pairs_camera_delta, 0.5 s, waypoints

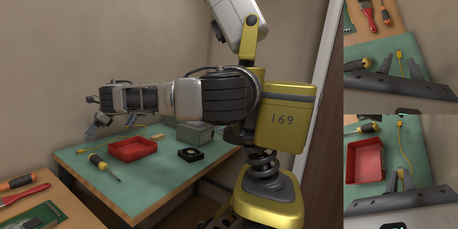R -216 52 959, -41 86 -30, -80 -18 57, 17. L -353 87 804, -61 79 -2, -35 -24 91, 44. Base. Camera 1184, 5 -97 -23

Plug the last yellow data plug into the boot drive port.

R: position x=+0 y=+0 z=+0 grip=-16 | L: position x=-25 y=+48 z=-1 rotation rx=+0.3 ry=-2.1 rz=-1.2 | base forward=+0 left=+0 turn_left=+0.0
